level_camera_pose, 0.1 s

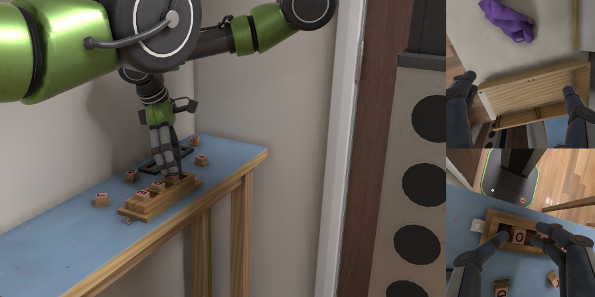R -103 425 977, 24 91 -34, -18 -30 -94, 36, tips 0 -27 147, 12 31 147, -12 22 147. L -378 265 294, -4 100 0, -64 -3 77, 126, tips 0 75 145, 12 -74 147, -12 -74 147. Base. Camera 484, 0 37 93, 100 0 0
R474606494524591466482470406036t500500500i500500500m500500500 L405566323496600500436497577126t500500500i500500500m500500500 B500500500

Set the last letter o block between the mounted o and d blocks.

R475603500523591466483470406034t500502499i500495500m500502500 L405566323496600501436497577126
